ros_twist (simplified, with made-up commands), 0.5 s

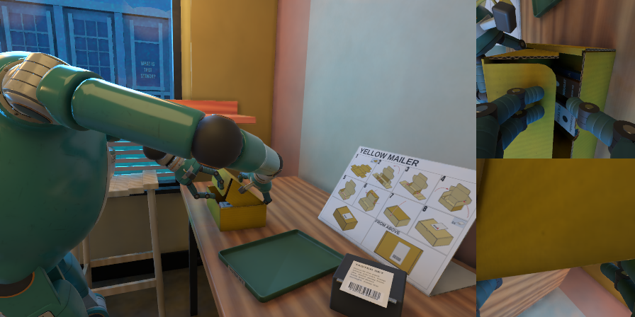R 588 -98 104, 28 75 -60, -34 66 67, 98, tips 0 -58 146, 12 58 147, -12 57 147. L 445 -85 122, 77 -17 -62, -61 14 -78, 23, tips 0 20 145, 12 -20 146, -12 -19 147. Base. Camera 84 -851 401, 49 85 -20, 87 -50 3

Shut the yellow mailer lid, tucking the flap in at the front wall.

right_twist: {linear: {x: -0.011, y: 0.009, z: -0.015}, angular: {x: -0.33, y: -0.10, z: 0.17}}
right_gripper: {position: 0.100}
right_thumb: {thumb_x: 0.000, thumb_y: -0.002, thumb_z: 0.000}
right_index: {index_x: 0.000, index_y: 0.000, index_z: 0.000}
right_middle: {middle_x: 0.000, middle_y: 0.000, middle_z: 0.000}
left_twist: {linear: {x: -0.011, y: 0.001, z: -0.056}, angular: {x: 0.01, y: 0.02, z: -0.01}}
left_gripper: {position: 0.024}
left_thumb: {thumb_x: 0.000, thumb_y: 0.000, thumb_z: 0.000}
left_index: {index_x: 0.000, index_y: 0.000, index_z: 0.000}
left_middle: {middle_x: 0.000, middle_y: 0.000, middle_z: 0.000}
cmd_vel: {linear: {x: 0.000, y: 0.000}, angular: {z: 0.000}}
